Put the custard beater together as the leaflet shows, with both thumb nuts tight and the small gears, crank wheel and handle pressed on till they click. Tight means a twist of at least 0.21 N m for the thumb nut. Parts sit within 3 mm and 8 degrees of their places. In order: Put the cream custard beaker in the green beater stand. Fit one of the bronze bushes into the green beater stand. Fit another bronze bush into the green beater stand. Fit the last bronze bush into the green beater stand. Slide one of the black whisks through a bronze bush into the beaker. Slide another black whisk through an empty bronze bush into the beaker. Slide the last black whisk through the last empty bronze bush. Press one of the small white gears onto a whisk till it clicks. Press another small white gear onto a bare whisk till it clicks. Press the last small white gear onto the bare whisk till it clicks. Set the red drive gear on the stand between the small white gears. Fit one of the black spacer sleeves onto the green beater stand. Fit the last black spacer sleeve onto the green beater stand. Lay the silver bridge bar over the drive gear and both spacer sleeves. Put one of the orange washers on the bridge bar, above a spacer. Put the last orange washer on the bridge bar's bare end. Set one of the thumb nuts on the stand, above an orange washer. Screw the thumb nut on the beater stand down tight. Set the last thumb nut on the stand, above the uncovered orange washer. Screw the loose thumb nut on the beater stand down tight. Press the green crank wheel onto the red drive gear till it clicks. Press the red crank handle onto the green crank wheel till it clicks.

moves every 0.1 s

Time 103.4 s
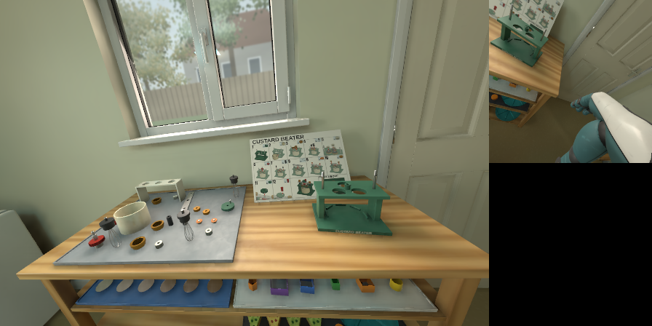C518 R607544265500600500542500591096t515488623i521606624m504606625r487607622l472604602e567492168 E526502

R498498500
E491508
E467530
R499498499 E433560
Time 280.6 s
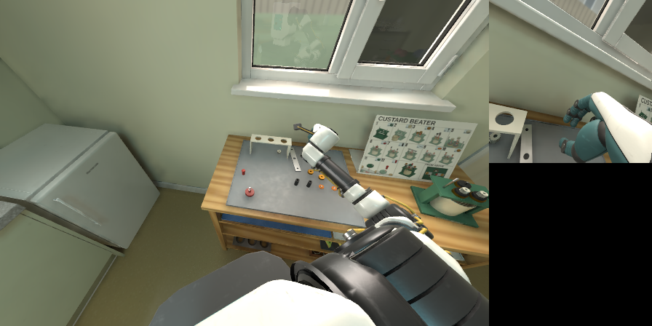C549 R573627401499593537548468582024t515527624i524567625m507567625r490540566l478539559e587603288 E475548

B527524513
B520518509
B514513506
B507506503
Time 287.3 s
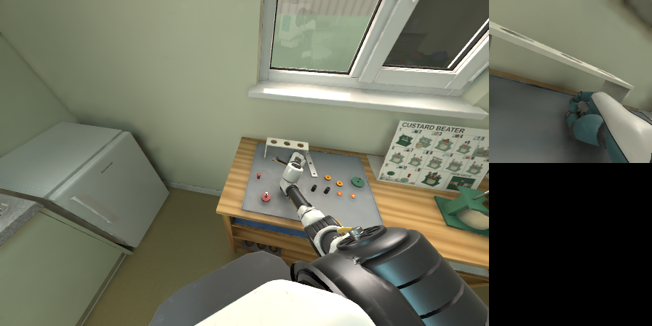C549 R561674407501588547557461572000t533578594i529610621m506540564r490538558l478537554e554624289 E475548

R500500499
hold
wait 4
R499497498
hold
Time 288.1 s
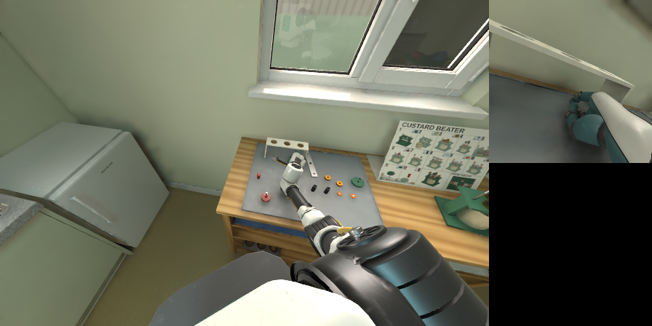C549 R561674407501588547557461572000t533578594i529610621m506540564r490538558l478537554e554624289 E475548

hold
hold
R499498497
R499498495
R499498492
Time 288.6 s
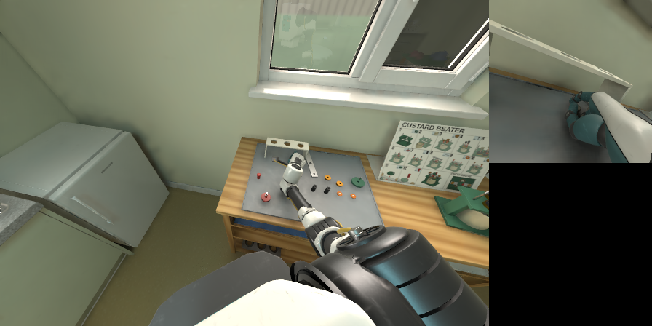C549 R561674406501588547557461572000t533578594i529610621m506540564r490538558l478537554e554624288 E475548

R499498489
R500499486
R500498485
R499498484
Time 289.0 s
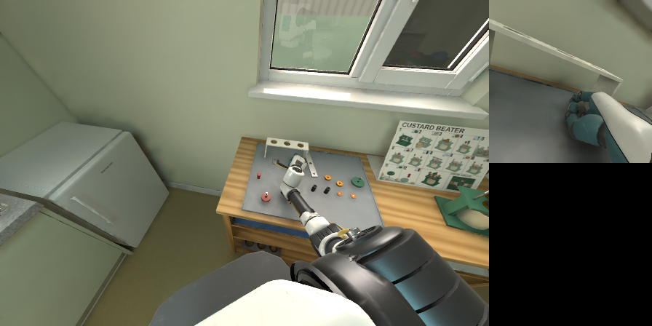C549 R561674401501588547557461572000t533578594i529610621m506540564r490538558l478537554e557626283 E475548

R499498484
R499498486
R499498489
R499499494
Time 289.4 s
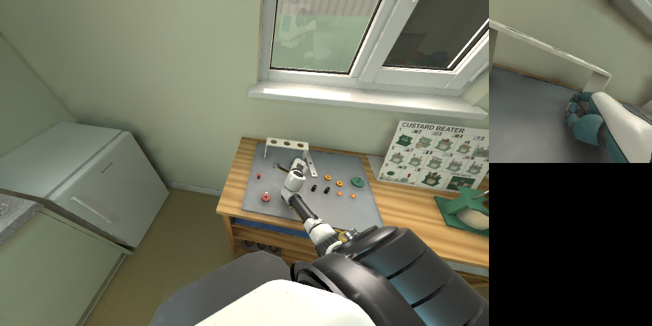C549 R561674396501588547557460572000t533578594i529610621m506540564r490538558l478537554e560627277 E475548

hold
hold
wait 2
R499499500
hold
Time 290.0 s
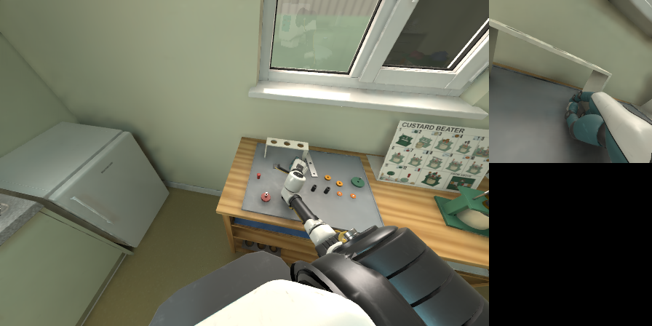C549 R561674396501588547557461572000t533578594i529610621m506540564r490538558l478537554e560627277 E475548

hold
hold
R499498496
R498498493
R498499490
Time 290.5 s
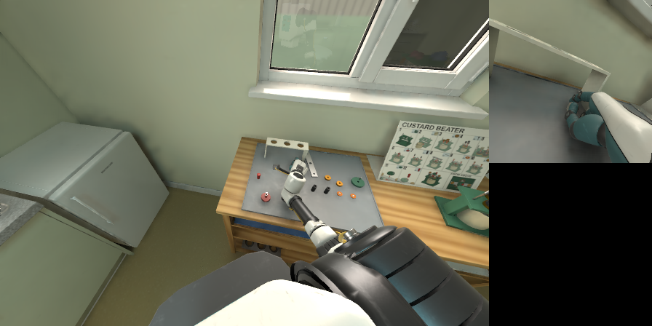C549 R560674394501588547557461572000t533578594i529610621m506540564r490538558l478537554e560627276 E475548

R498499488
R499498486
R499498485
R499498487
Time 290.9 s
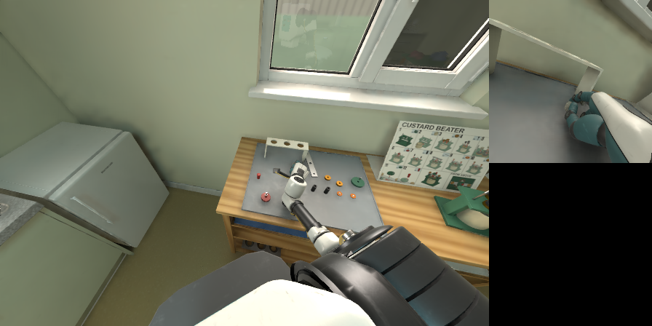C549 R560674388501588547557460572000t533578594i529610621m506540564r490538558l478537554e563627271 E475548

R498499489
R498499491
R498499494
R499499496
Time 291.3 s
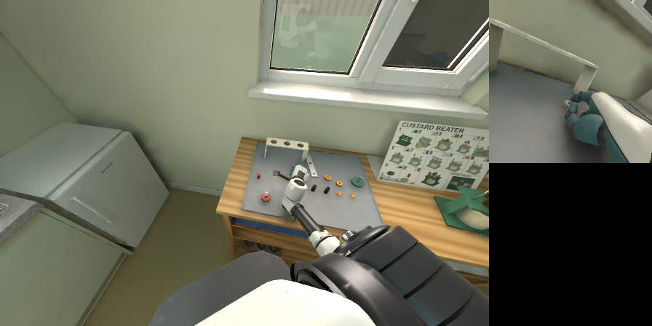C549 R560674385501588547557461572000t533578594i529610621m506540564r490538558l478537554e564627268 E475548

hold
hold
hold
R500496501
R502493502
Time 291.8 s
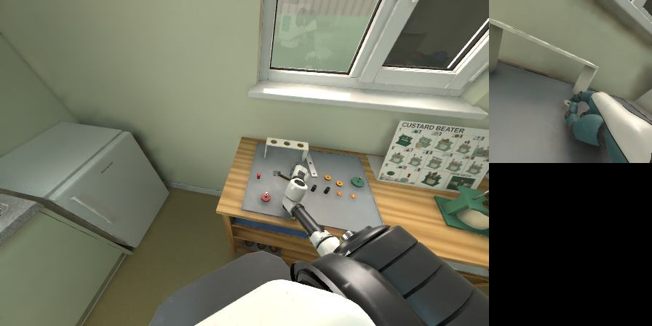C549 R560674385501588547557461572000t533578594i529610621m506540564r490538558l478537554e564627268 E475548

R502490502
R501489501
R500487500
R499484500499501500500
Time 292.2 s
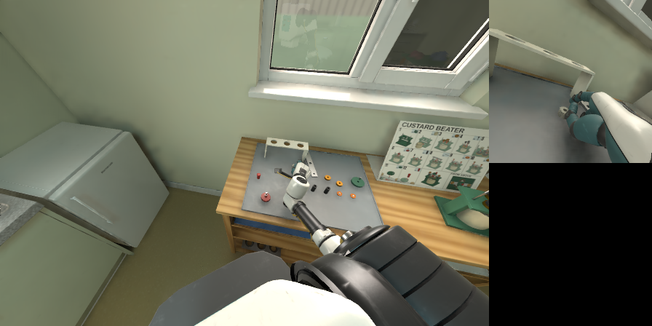C549 R561669386501588547557461572000t533578594i529610621m506540564r490538558l478537554e566626268 E475548

R499482500498504501500
R499482500496508502500
R499488500
hold
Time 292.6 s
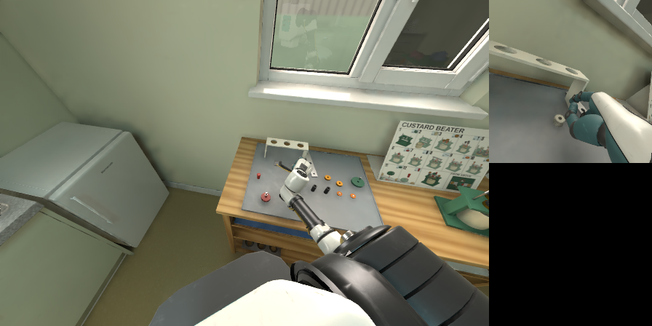C549 R561664386503590543563465569000t533578594i529610621m506540564r490538558l478537554e566626270 E475548

R499499499499501500500
hold
R499498500500500500500
Rt500498502
Rt499484516i498499502m499498512r500500501
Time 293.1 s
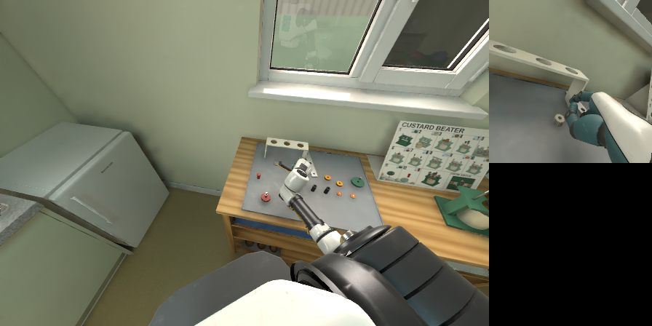C549 R561664386503590543563465569000t533578594i529610621m506540564r490538558l478537554e566626270 E475548

Rt493453531i496497502m499510540r500500502l500501501
Rt488426528i495495503m500541557r500501505l500500501
Rt486433515i496496502m501564546l500501504
Rt488452499m501556520l501501503
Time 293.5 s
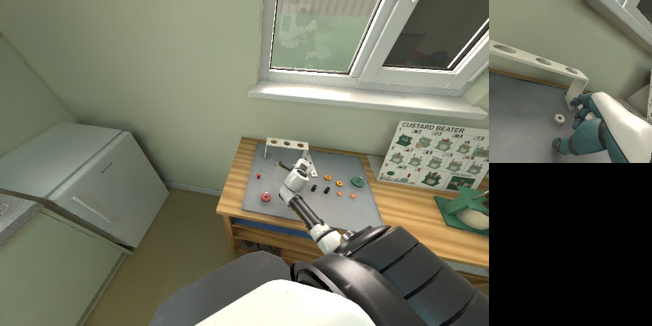C549 R561664386503590543563465569061t524514628i524606624m505575623r490538563l478538556e566626270 E475548

Rt491471494m501531502
Rt491476493r500501501l501501501
Rt494479493r500501501l500500501
Rt492482493m500501500r500501501l500500501
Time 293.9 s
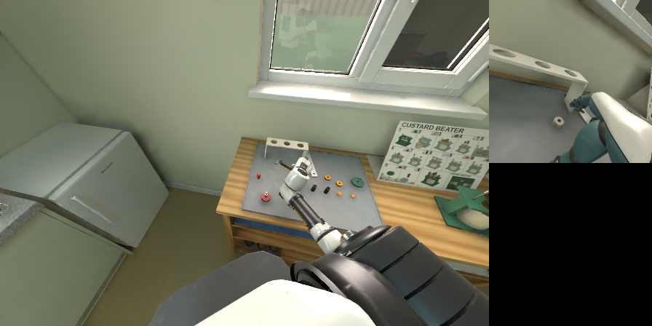C549 R561662386502590543563465569096t518491624i523605624m506605625r490539564l479539559e566626271 E475548

R499500498498504500500t496511500i500486501m500487500r500501502l500500501
R499492499495510502500t497517502
R498481501493514503500t500517503i500488500m500488500
R498475500492516503500t501508501i500490499m500488500
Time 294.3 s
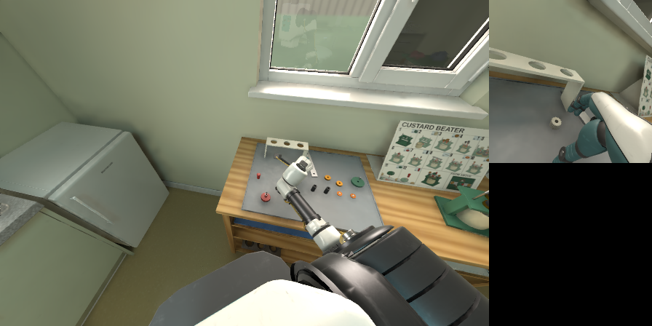C549 R561660386504593537572472563076t514501624i523591625m506593625r490540566l479539559e563626274 E475548

R497477496491517504500i500489500m500488500
R496481492491518504500i500488500m500488500
R496486496491518504500t500503498i500488500m500488500
R498493507491517504500t500509499i500488500m500488500
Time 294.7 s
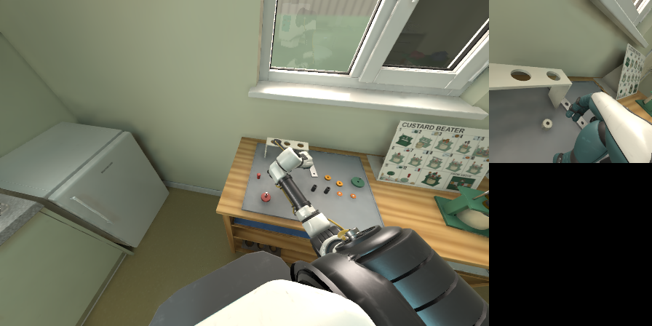C549 R560652383505597524587484546058t515504624i523577625m506578625r490540566l479539559e556626283 E475548

R501498517490517504500t500512500i500495500m500495500
R502500522490517504500t500512500i500496500m500495500
R503500523491518505500t500512500
R504502521491517505500t500501500m500499500
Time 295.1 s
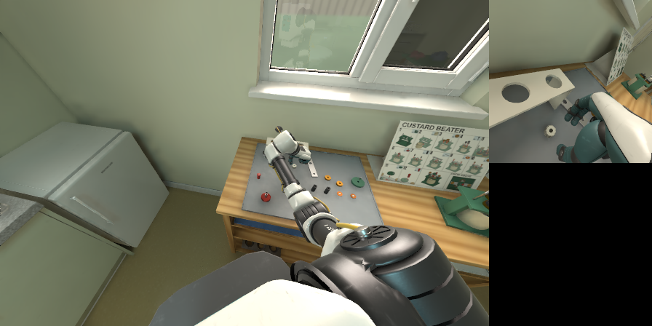C549 R561653391503600509597495524036t515518624i523570625m506570625r490540566l479539559e545619301 E475548

R503506515493514503500t500505499i500496499m500496499r500500499l500501499
R501510507495510502500t500501500i501500500m500499500r499500500l501500500
R500510500497506501500t501508499i500498499m500497499r500500499l500500499
R500505498499503501500t500503501i500502501m500502501r500500501l500500501
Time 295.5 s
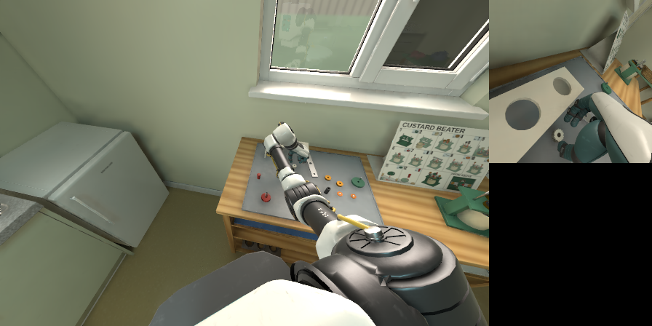C549 R562657395500600500600500509030t515522624i524568625m506568625r490540566l479539559e539611311 E475548

Rt500504500i500498500m500499500r501500500l500501500
Rt500499501i500502501m500502501r500500501l500500501
Ri500501500
Rt500499500
hold
R500497499
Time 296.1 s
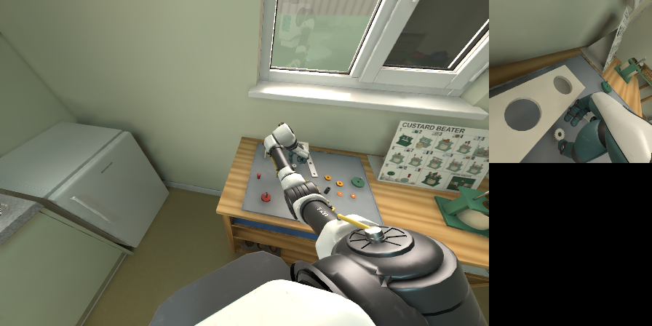C549 R562658395499600500600501508030t515524624i524569625m506569626r490540566l478539560e539611311 E475548

hold
hold
R500498498
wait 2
R500508498
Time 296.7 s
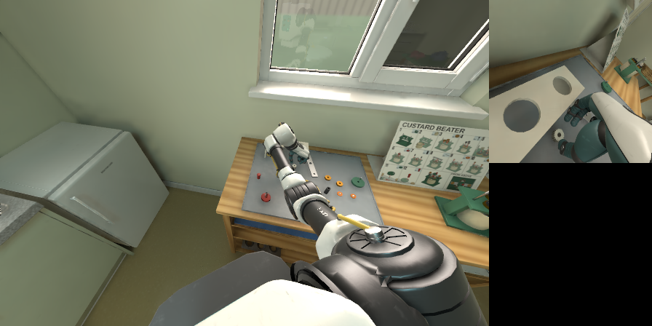C549 R562657395499600500600501508030t515524624i524569625m506569626r490540566l478539560e539611311 E475548

R500517497499500500500
R499519497
R499515498
R500511498
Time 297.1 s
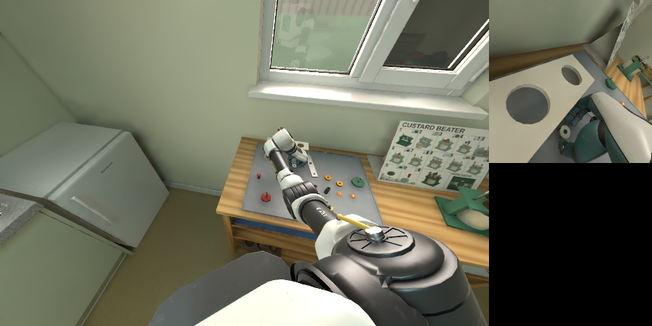C549 R562665395499600499600501508030t515524624i524569625m506569626r490540566l478539560e537610311 E475548

R500508498
hold
R499502498
hold
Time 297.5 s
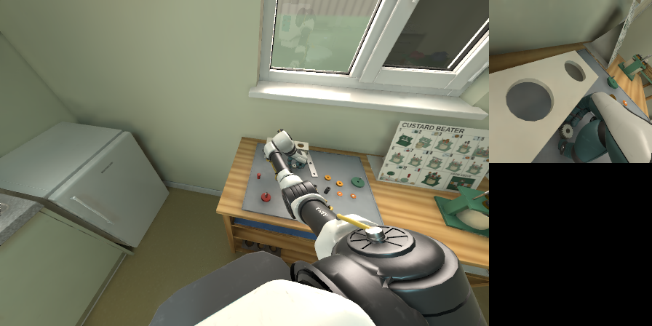C549 R562667395499600500600501508030t515524624i523569625m506569625r490540566l478539560e537610312 E475548

hold
Rt500505500i500496500m500495500
hold
Ri500496500m500495500
Rt500506500i500495500m500495500
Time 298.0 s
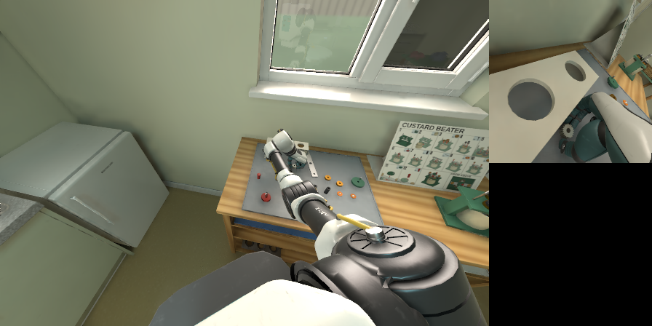C549 R562667395499600500600501508023t515526625i523565625m506564625r490540566l478539560e537610312 E475548

Rm500495500
R501502498500500499500t500506500i500495500m500495500
Rt501507499i500495500m500495500
Rt501508499i500495500m500495500
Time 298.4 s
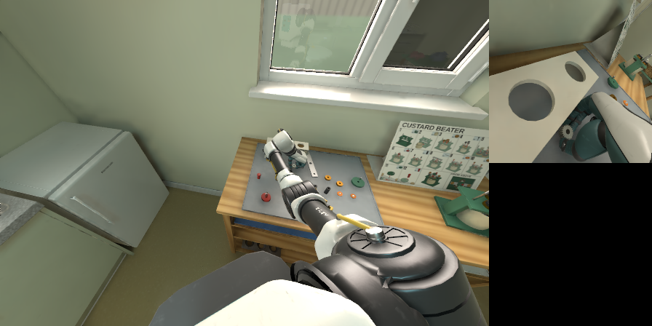C549 R562667395499600500600501508016t514528625i524559626m506558626r490540566l478539560e537610312 E475548

Rt501504499i500495500m500495500
Rt501507498i500499499m500498499
R500503497t502514496i499496498m500496497r500500498l501500498
Rt502521494i499494497m500494496r500500497
Rt502521494l501501497
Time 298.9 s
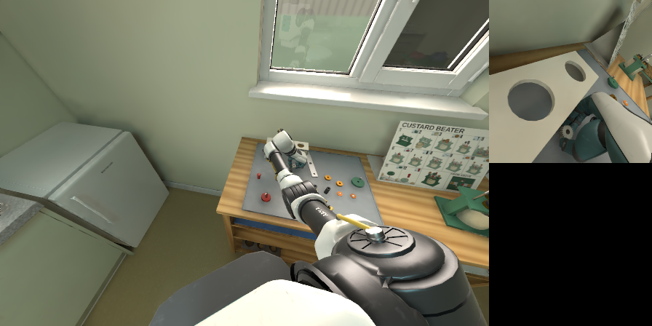C549 R562667395499600500600501508013t515529624i524558625m506556625r490540565l479539558e537610312 E475548

Ri498493497r500500497l501500497
Rr500500497l501500497
Rm499493496r500500497l500500498
Rr500500497l500500498
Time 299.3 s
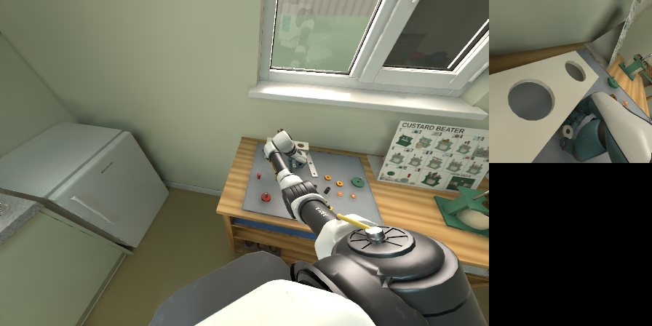C549 R562667395499600500600501508013t515529624i523558625m506557625r490540561l479539555e537610312 E475548

R500501498
R500494497m500493497r500501497l500501498
R500485498500498500500
R500471499500492501500
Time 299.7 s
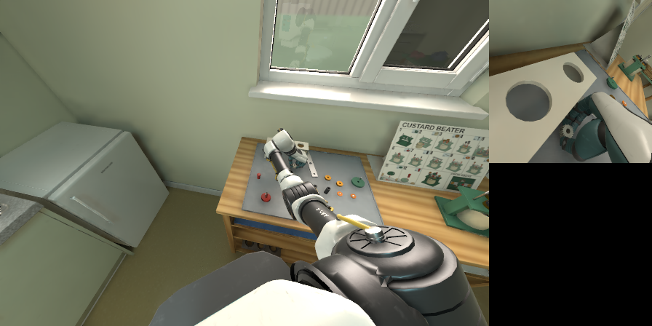C549 R562665395499600500600501509012t515530624i523559625m506557625r490541558l479540553e538611311 E475548

R501461499500486500500r499501498l500501498
R504457499500483499500
R507456501500481500500
R511458503500481500500i499491497r500502499
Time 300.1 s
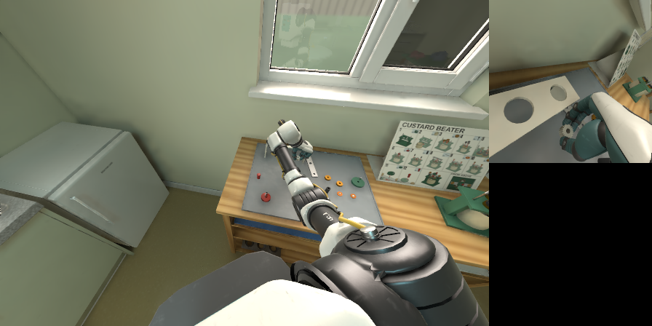C549 R564648395499600500595501532012t515530624i523559625m506557625r490541556l478541551e546613307 E475548

R515459505500481500500
R519461506500481500500
R521461508500481500500
R522464508500482500500
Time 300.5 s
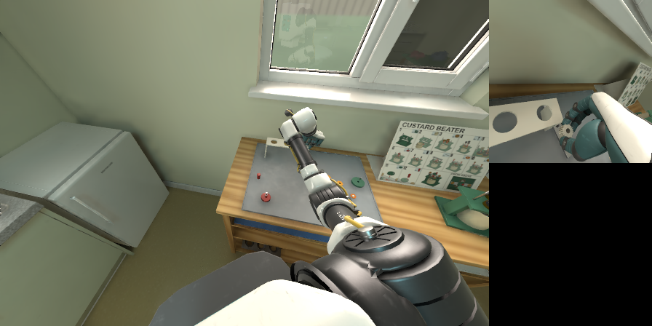C549 R571633398499600499583501556012t515530624i524559625m506557625r490543556l478541551e559609307 E475548

R524464508500482500500
R521469507500484500500
R517474506500486500500
R510484503501492500500
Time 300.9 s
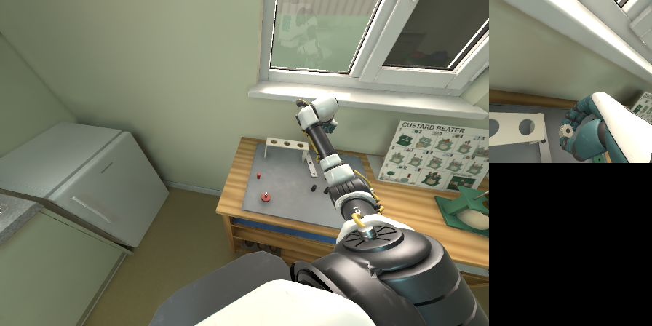C549 R580621402500600499567501574012t515530624i524559625m506557625r490543556l478541551e571601308 E475548

hold
R499499499500500500500
R499498499
hold
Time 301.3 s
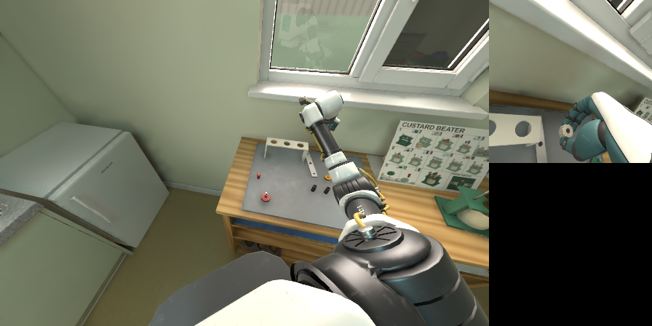C549 R581619402500600499565501576012t515530624i524559625m506557625r490543556l478541551e572600308 E475548

B500499499
B499496496
B497491491
B496485486
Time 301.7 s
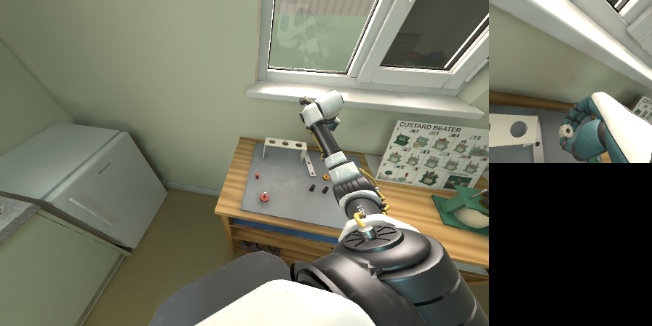C549 R582619402500600499565501576012t515530624i524559625m506557625r490543556l478541551e573600308 E475548

B495480482
B494476478
B492472474
B491468470
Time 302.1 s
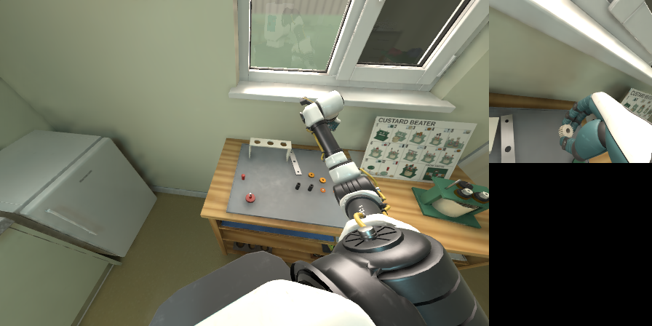C549 R582619402500600499565501576012t515530624i524559625m506557625r490543556l478541551e573600308 E475548

B490466468
Rt501518494 B490463465
B489460462
B488458460
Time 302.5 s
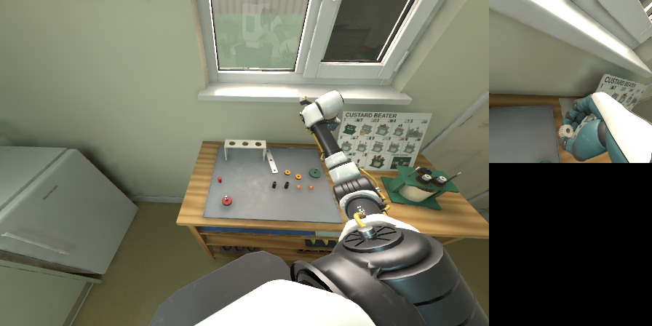C549 R582619402500600499565501576012t514531624i524559625m506557625r490543556l478541551e573600308 E475548

B487457460
B488458460
B488457459
B488459460
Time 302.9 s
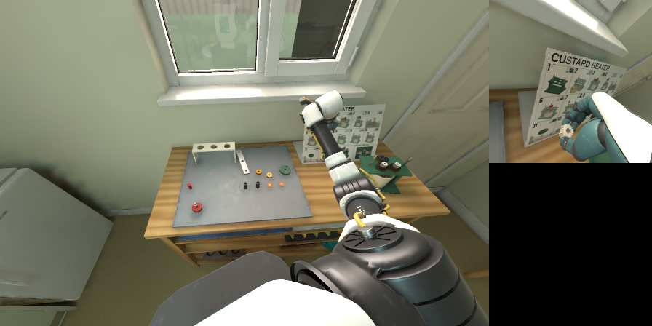C549 R581619402499600499565501576012t514531624i524559625m506557625r490543556l478541551e572600308 E475548

B488459462
B489462464
B490464466
B491467469
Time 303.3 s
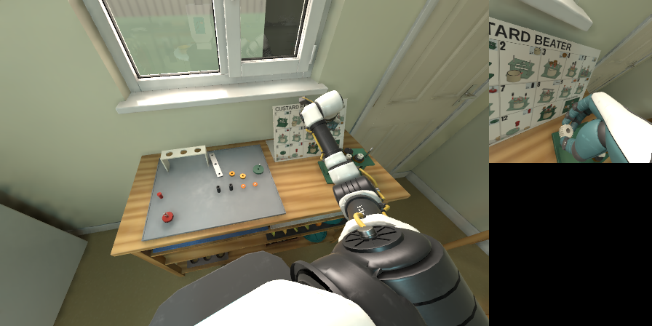C549 R581619402499600499565501576012t514531624i524559625m506557625r490543556l478541551e572600308 E475548

B492471473
B493474475
B494479480
B495484485
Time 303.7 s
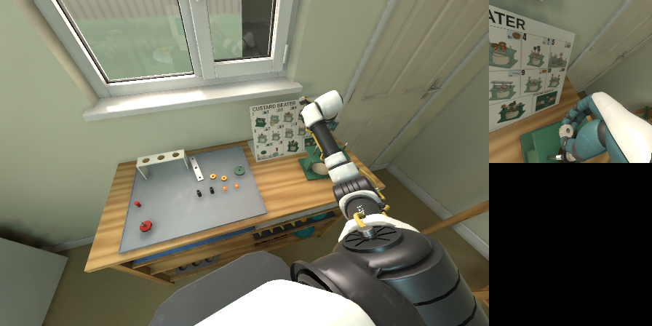C549 R581619402499600499565501576012t514531624i524559625m506557625r490543556l478541551e571600308 E475548

B497488489
B498493493
hold
hold
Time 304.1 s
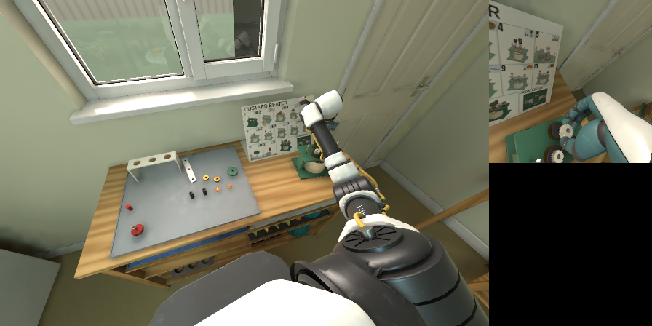C549 R581619402499600499565501576012t514531624i524559625m506557625r490543556l478541551e571600308 E475548

hold
hold
hold
hold
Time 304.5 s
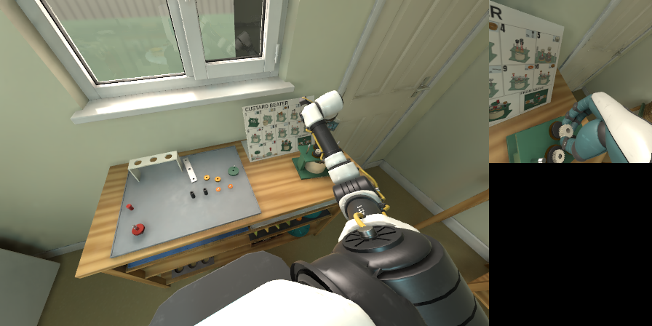C549 R581619402500600499565501576012t514531624i524559625m506557625r490543556l478541551e572600308 E475548

hold
hold
hold
R507504501500499500500
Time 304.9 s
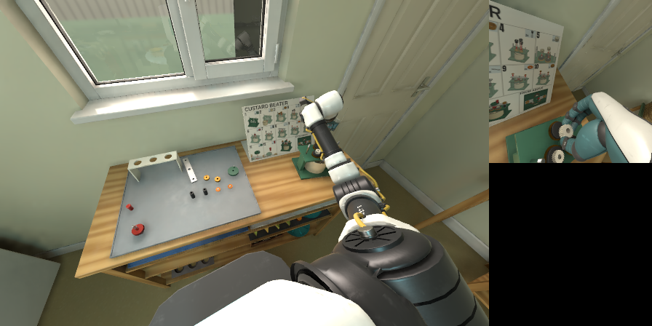C549 R581619402500600499565501576012t514531624i524559625m506557625r490543556l478541551e572600308 E475548

R514510504501498500500
R517515504501497500500
R514517503
R508516502501498499500t502517495
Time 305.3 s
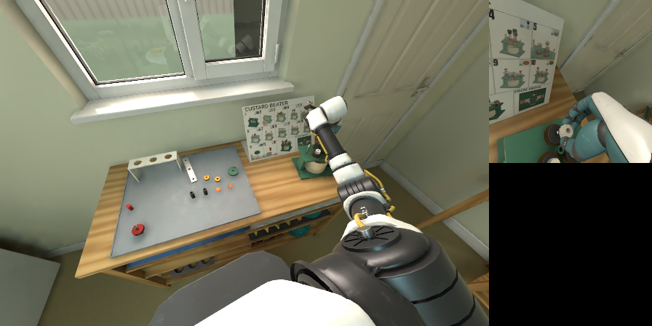C549 R587626404499600500563501578012t514531624i524559625m506557625r490543556l478541551e575599307 E475548

R502513500
R499507499
hold
hold
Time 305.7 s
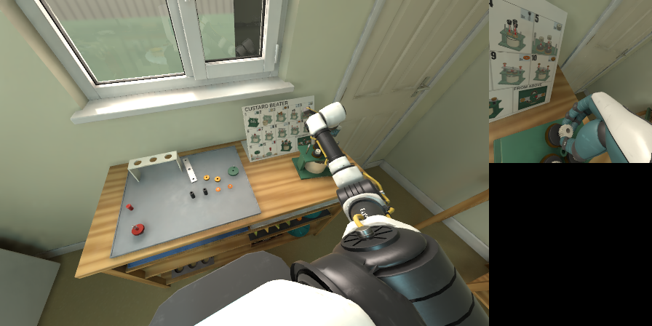C549 R588630405500600500562500579012t514531624i524559625m506557625r490543556l478541551e575601306 E475548

hold
R500499499
R501500499501500500500
R501502499
R500503499
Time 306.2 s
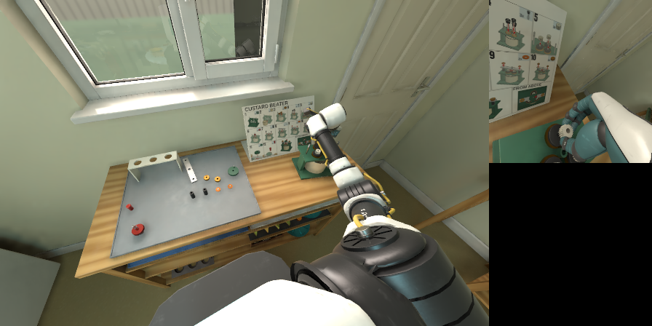C549 R589631405500600501562499579012t514531624i524559625m506557625r490543556l478541551e575601305 E475548

R499504499
R499504499
R500504499
R500504499
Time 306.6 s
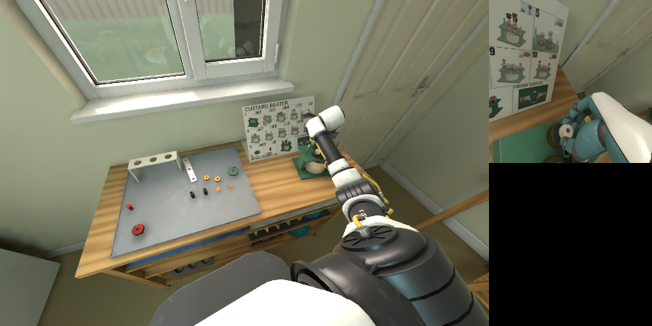C549 R589633405500600501562499578012t514531624i524559625m506557625r490543556l478541551e574601305 E475548

R499503498
R499503498
R499503499
R499504499
